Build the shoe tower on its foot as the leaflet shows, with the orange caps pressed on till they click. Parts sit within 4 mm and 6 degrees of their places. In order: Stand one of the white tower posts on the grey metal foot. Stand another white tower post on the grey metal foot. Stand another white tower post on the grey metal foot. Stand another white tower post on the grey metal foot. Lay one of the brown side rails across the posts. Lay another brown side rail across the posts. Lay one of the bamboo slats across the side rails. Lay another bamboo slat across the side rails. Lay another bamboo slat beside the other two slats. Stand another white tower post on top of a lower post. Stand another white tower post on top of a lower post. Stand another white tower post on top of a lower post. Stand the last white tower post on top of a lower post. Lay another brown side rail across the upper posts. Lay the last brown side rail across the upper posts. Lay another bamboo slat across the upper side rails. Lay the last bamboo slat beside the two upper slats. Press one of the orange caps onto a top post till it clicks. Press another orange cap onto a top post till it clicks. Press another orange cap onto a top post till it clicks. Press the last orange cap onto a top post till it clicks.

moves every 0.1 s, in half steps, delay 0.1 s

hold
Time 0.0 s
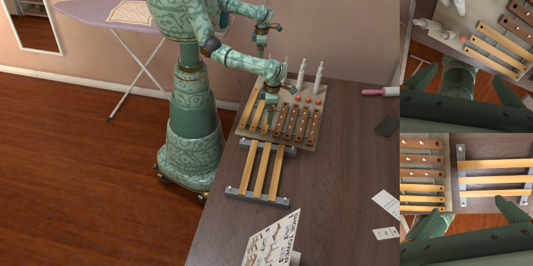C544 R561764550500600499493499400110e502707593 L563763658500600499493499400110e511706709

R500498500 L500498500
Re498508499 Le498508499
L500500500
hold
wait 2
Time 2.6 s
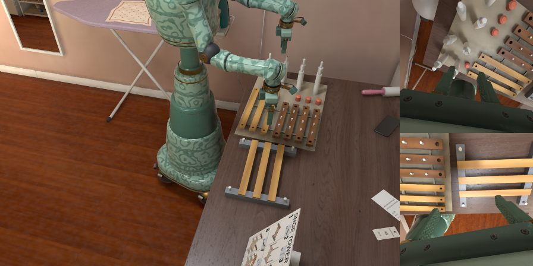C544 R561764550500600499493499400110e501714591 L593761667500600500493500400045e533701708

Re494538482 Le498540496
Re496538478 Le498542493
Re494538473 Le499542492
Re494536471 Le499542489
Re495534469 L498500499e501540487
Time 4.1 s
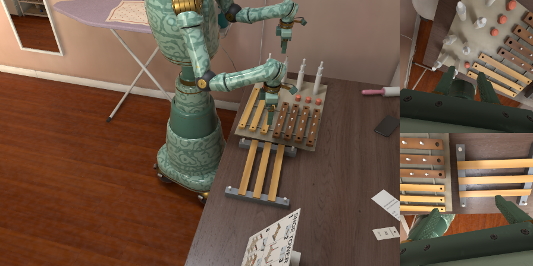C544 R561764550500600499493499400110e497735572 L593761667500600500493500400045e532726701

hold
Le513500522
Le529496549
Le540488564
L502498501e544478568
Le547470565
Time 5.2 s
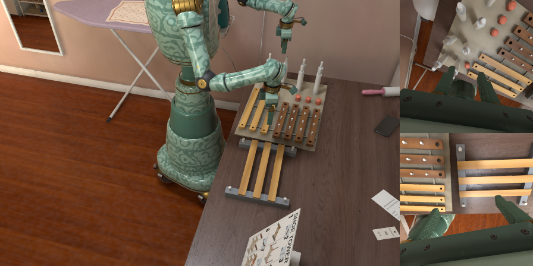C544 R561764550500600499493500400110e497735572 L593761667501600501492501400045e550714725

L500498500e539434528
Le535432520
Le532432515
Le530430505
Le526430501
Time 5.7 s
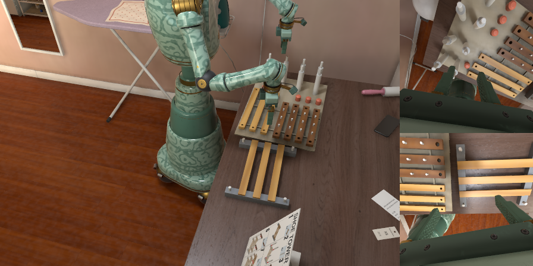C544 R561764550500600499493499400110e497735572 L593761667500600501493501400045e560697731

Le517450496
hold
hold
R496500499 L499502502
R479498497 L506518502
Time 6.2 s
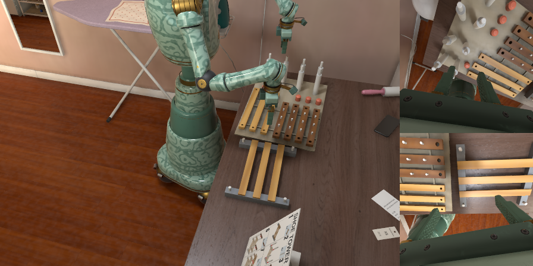C544 R561764550500600499493500400110e497735572 L593761667500600500493500400045e564687731

R459496496 L511536502498500499500
R436494492 L514544502
R418492487 L515546505
R408490487 L513544503497500500500
R407492488 L513538503
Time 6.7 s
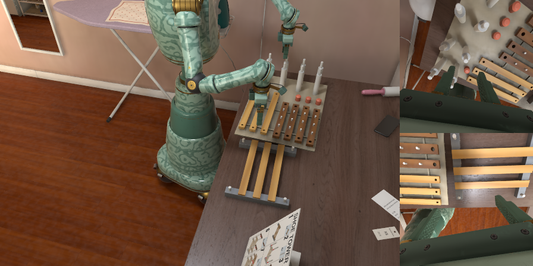C544 R548763548501600499493499400110e484736570 L596770668500600500493500400045e562693728

R407492488e412492498 L509522502
R405492487e412490503
R404492486e416490514
R404492488e422490523
R409492489e428488528
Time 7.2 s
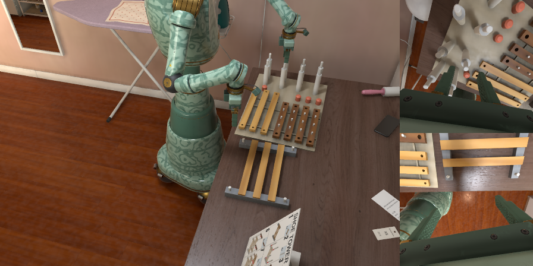C544 R523761545501600499493499400110e461734571 L598776668500600499493499400045e561696726

R417492489e437488530
R434494490e454490526
R453496493e469494518
R474498496e482496508
Re493498502
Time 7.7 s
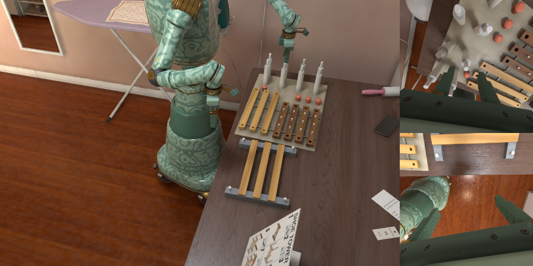C544 R503759542501600499493499400110e447732579 L598776668500600499493499400045e561696726

hold
hold
hold
R500502500
R500508500e506514508 L500498500e504500501
R500514500e509524511 Le506502505
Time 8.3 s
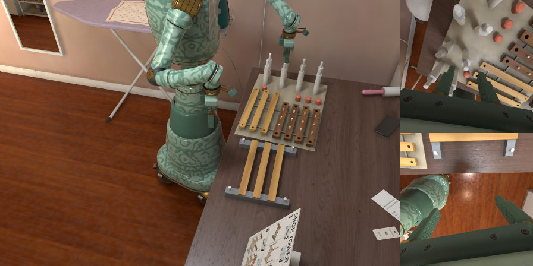C544 R502759542500600500493500400110e446732579 L598776668500600499493499400045e561696726

R500518500e506526505 Le508508509
R500522500e503526503 Le508510509
R499526502e500528503 Le509512511
R500530500e500532503 L500496500e511514512
R500534500e502536501 Le511516512
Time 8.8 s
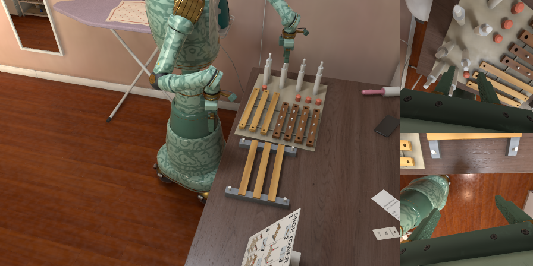C544 R502766542500600500493500400110e448739581 L598776668500600499493499400045e563698728

R500538500e500538503 Le514516512
R500540500e502540504 Le514516512
R499540502e503542505 Le514516512
R499542502e503542505 Le512518510
R500542500e505542507 Le512518510
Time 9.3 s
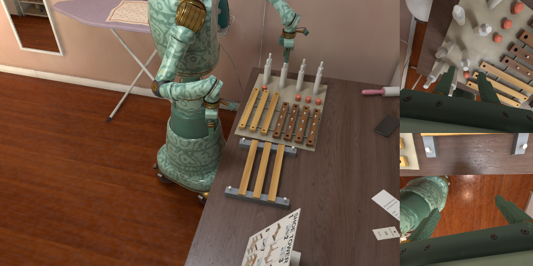C544 R502776542500600500493500400110e449749582 L598775668500600499493499400045e566702732

R500542500e506542508 Le513516509
R500540500e505542507 Le512516508
R500538500e502540504 Le512518508
R500536500e502538501 Le512518508
R499532502e502534501 L500500500e512516508
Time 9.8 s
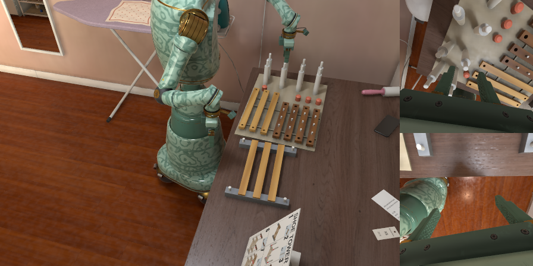C544 R502788542500600500493500400110e450761584 L598775668500600499493499400045e570707734

R500528500e500530503 Le510512504
R498524499e502524504 Le509510502
R498520499e503520505 L500502500e506508502
R500514500e503516505 Le504506501
R500508500e500512503
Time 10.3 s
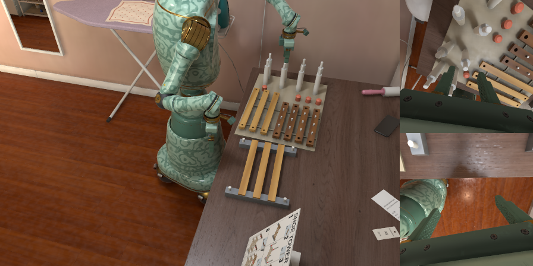C544 R502795542500600500493500400110e451768584 L598776668500600499493499400045e572711736

Re500506503
hold
R499500502
hold
hold
L497518500
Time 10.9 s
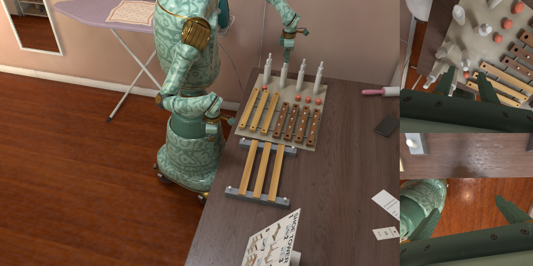C544 R502796542500600500493500400110e451770585 L598776668500600499493499400045e573711736

R500500500 L496538502
L497554503502500501500
L499564502
L500566500
L500560500
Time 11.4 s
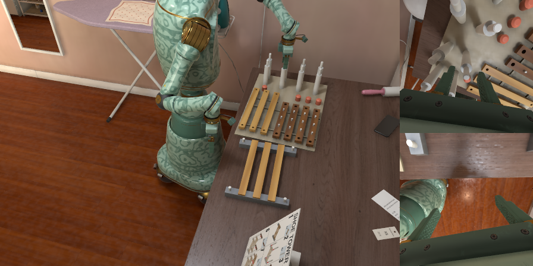C544 R502796542500600500493500400110e451770585 L598785668499600499493499400045e572718735

L499548502
L499534502
L499518502
L500504500501500498500
hold
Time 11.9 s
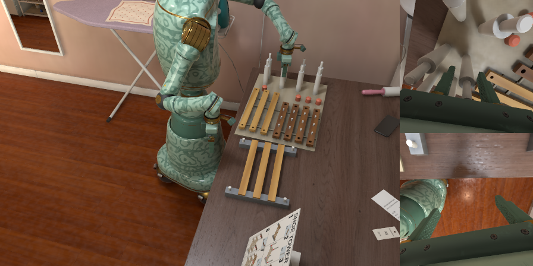C544 R502796542500600500493500400110e451770585 L598798668499600499493499400045e570725733

hold
hold
L500500500500500500460
L500500500500500500460
L498500499500500500461
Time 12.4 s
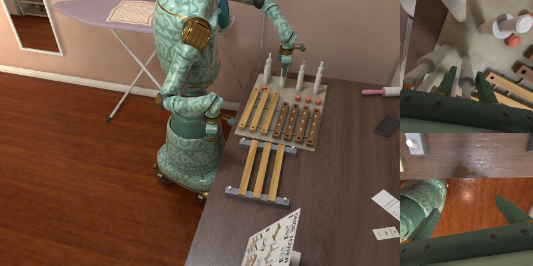C544 R502796542500600500493500400110e451770585 L598798668500600500493500400026e570724733

hold
L499498502
hold
hold
hold
L500482500
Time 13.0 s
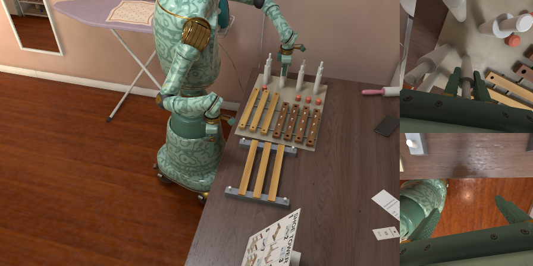C544 R502796542500600500493500400110e451770585 L598798668500600500493500400025e570724733

L500464497
L502444494500498500500
L505434488499494502500
L513442469499486502500
L520458456500480500500
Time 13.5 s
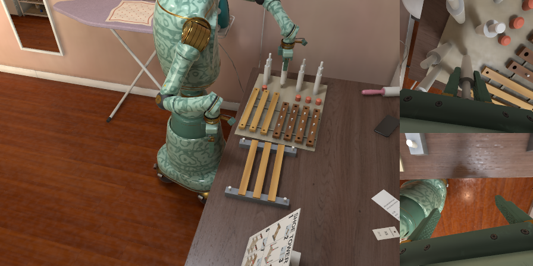C544 R502796542500600500493500400110e451770585 L598787667500600500495500400025e572718733

L518474458500482500500
L513486469498488499500
L507494485498494499500
hold
hold
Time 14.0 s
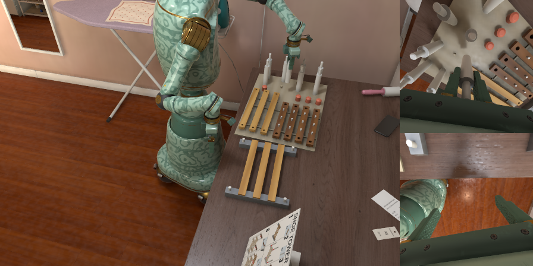C544 R502796542500600500493500400110e451770585 L602781658500600499508499400025e573714724

hold
B501497495
B501493485
B502488475
B503483465
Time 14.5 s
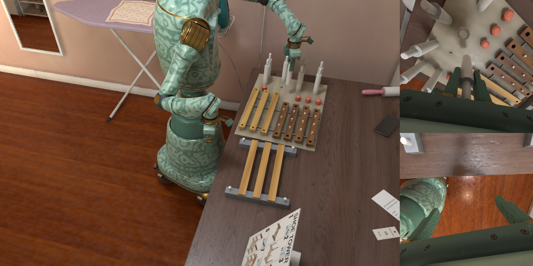C544 R499796540500600499490499400110e449770584 L602781652499600499505499400025e575714721

B504479456
B504475448
B505471440
B505468433
B505465428
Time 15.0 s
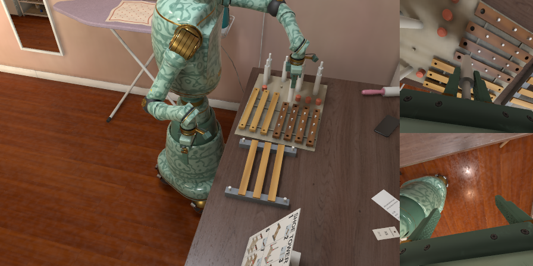C544 R479796526500600499474499403110e436770577 L599781620499600499488499401025e584714690

B506463425
B506462422
B505461420
B505462421
B505463423
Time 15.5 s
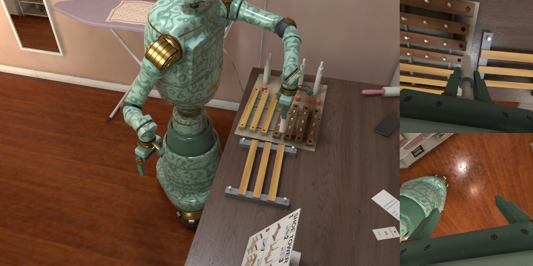C544 R434796510500600500445500417110e413770572 L579781561499600500458499409025e586714638

B505464426
B505466431
B505469436
B505473443
B504476451
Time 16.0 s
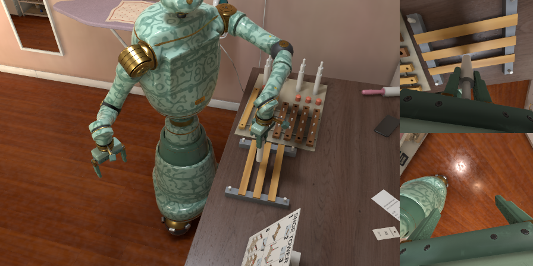C544 R398796507500600500426500432110e391770574 L551781522499600500437499422025e575714590

B504480460
B503485469
B502491479
B501496490
hold
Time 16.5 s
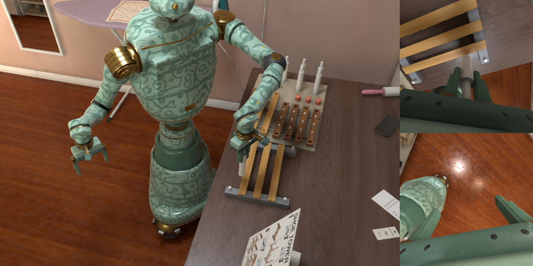C544 R377796510500600500417500444110e380770577 L530781503499600500427499432025e565714568

hold
hold
L489498485500492500500
L479498466500484500500
L470498450498478499500
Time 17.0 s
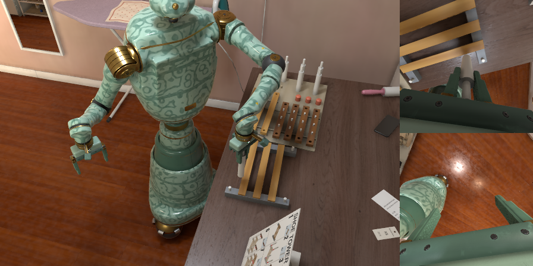C544 R378796510500600500417500444110e379770577 L529781501499600500429499429025e563714566

L465498443498476499500
L470498450498478499500
L478498465498484499500
L489498482498492499500
hold
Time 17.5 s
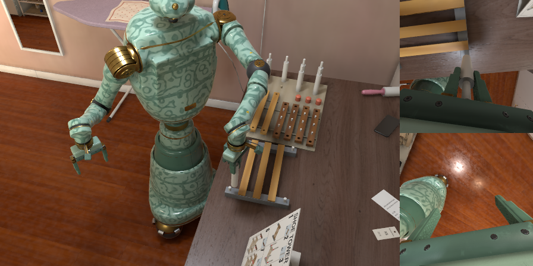C544 R378796510500600500417500444110e379770577 L522781489500600500443500418025e547714557

hold
hold
L499502502
L495504503
L493506505
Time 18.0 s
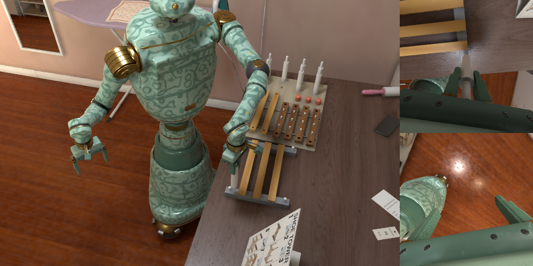C544 R378796510500600500417500444110e379770577 L522781489500600500444500417025e547714556

L495506506
L495508506
L493508505
L493506505
L495506506
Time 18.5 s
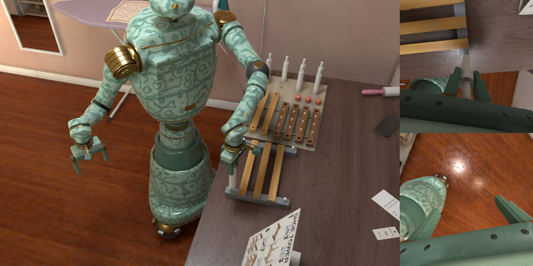C544 R378796510500600500417500444110e379770577 L520783490500600500444500417025e547715557

L495506506
L495506506
L493506505
L493508505
L496508505
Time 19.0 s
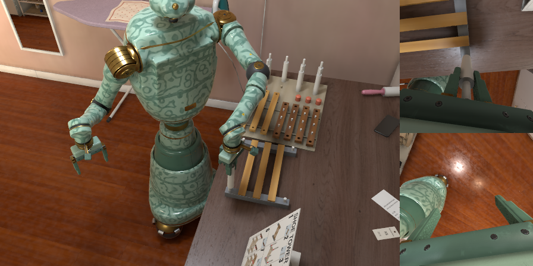C544 R378796510500600500417500444110e379770577 L518785491500600500443500417025e547716557

L497508503
L499510502
L499510502
L500510500
L500510500
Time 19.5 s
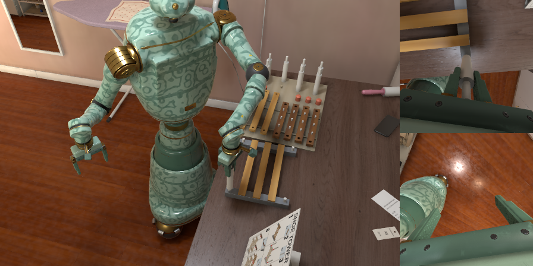C544 R378796510500600500417500444110e379770577 L518788492500600500443500417025e547718557

L500512500
L500510500
L500508500
L500510500
L500510500
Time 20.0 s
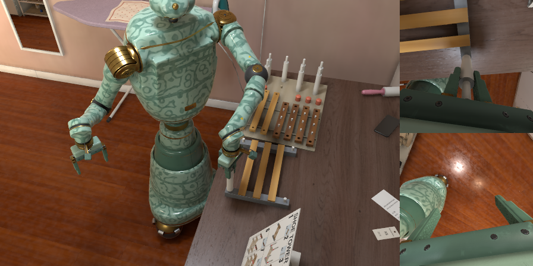C544 R378796510500600500417500444110e379770577 L518791492500600500444500417024e546720557

L500510500
L500508500
hold
hold
L500500500
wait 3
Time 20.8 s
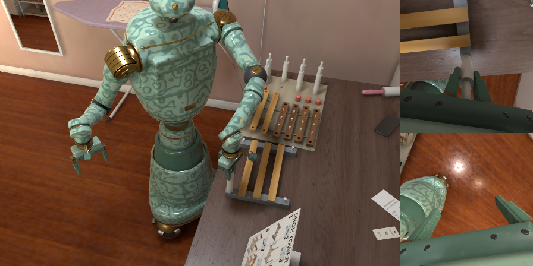C544 R378796510500600500417500444110e379770577 L518793492500600500443500418024e545721557

L500500500500500500520
hold
hold
hold
L500490500
L500468500
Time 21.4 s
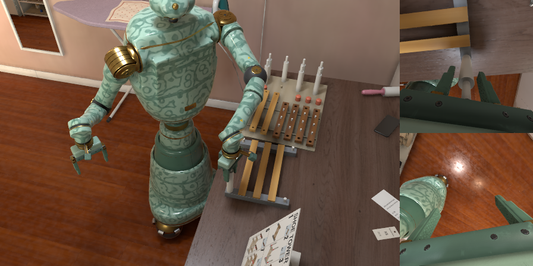C544 R378796510500600500417500444110e379770577 L518793492500600500443500418044e545721557

L500440503
L505412507
L517406526499500502500
L544432559
L567466587
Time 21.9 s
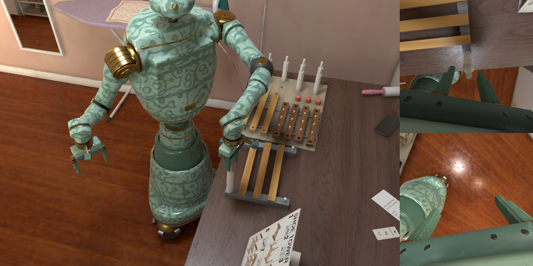C544 R377796510500600500417500444110e379770577 L519776494500600499443499418044e553711559

L578488602
L578500605
L578504605
L580504606
L579504608
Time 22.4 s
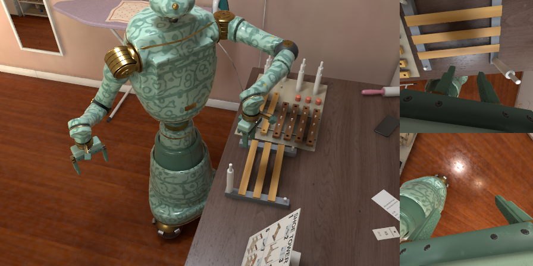C544 R378796510500600500417500444110e379770577 L537772517500600498443498418044e579707581

L579506608
L580506606
L580506606
L580506606
L579506608
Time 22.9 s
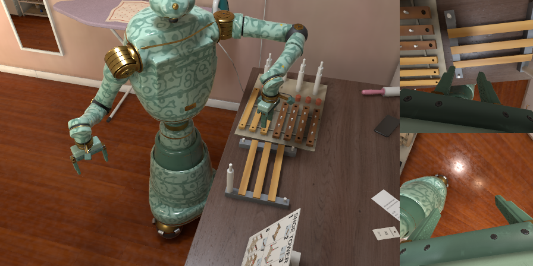C544 R378796510500600500417500444110e379770577 L561773548499600498444498418044e593707614

L579504608
L580504606
L580504606
L578506605
L578506605
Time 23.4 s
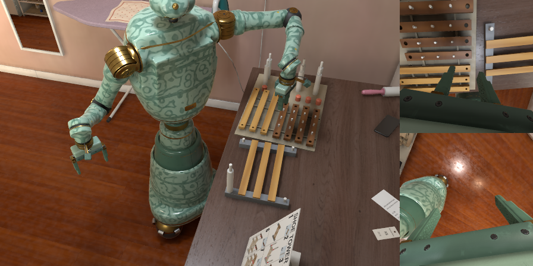C544 R378796510500600500417500444110e379770577 L582774577499600498443498418044e592706649

L579504608
L579504608
L578504605
L578504605
L577504604e468496543
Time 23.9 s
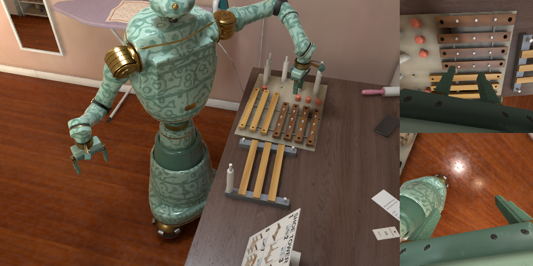C544 R378796510500600500417500444110e379770577 L604776605499600498443498418044e580703672

L578504605e470504538
L578502602
L577504604
L574504601
L572504594
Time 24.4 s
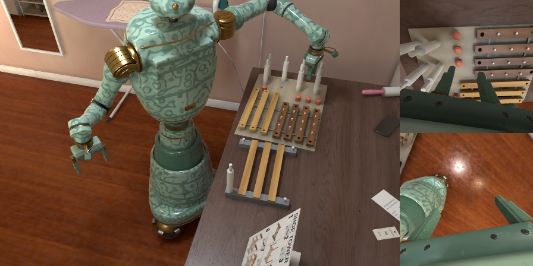C544 R378796510500600500417500444110e379769577 L625777634499600498443498418044e573702681

L562502581
L545502561
L528502538
L514500515
hold
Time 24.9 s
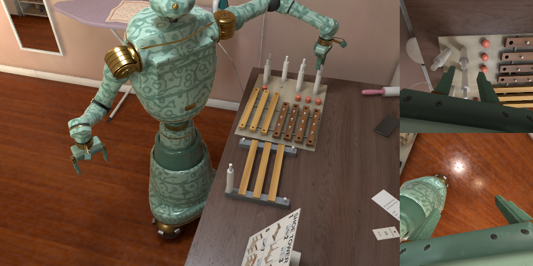C544 R378796510500600500417500444110e379769577 L639777653499600498443498418044e575702680

hold
hold
hold
L503516500
L503534500
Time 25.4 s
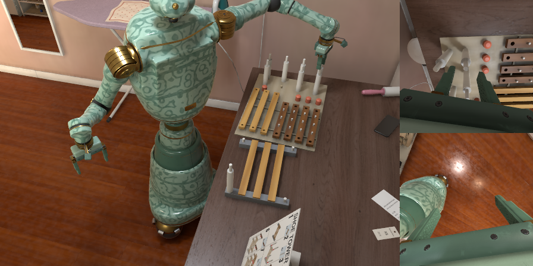C544 R378796510500600500417500444110e379769577 L640777653500600499444499417044e575702679

L504550498503500500500
L504558498
L501560498
L500554500
L500542500
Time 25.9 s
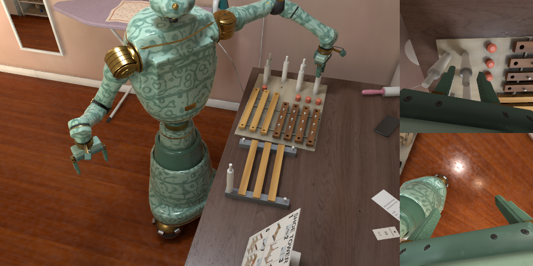C544 R378796510500600500417500444110e379769577 L641791653500600500444500417044e579704674

L500530500
L499514502
hold
hold
L500500500
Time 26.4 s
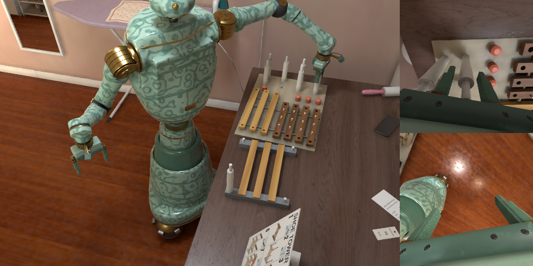C544 R378796510500600500417500444110e379769577 L641798653500600500444500417044e581705671

L500500500500500500460
L500500500500500500460
L500498500500500500470
hold
hold
hold
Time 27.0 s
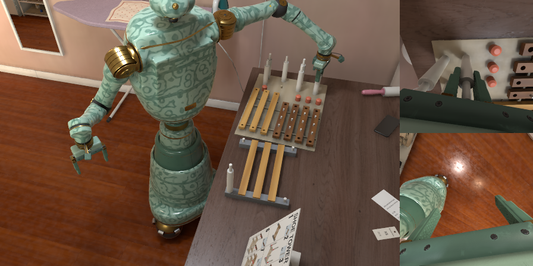C544 R378796510500600500417500444110e379769577 L641798653500600500444500417024e581705671

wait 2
L500478500
L498454496
L493434483e479494530
L488430465500498500500e481496528
L480448438500496500500e491496511
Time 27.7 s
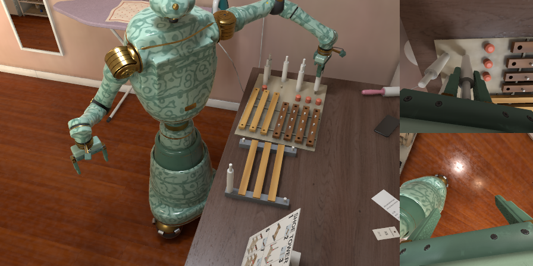C544 R378796510500600500417500444110e379770577 L640789651500600500444500417024e579704675

L473472413e507498492
L470488400499498502500
L470494400499496502500
L469496402499496502500
L469496402500496500500
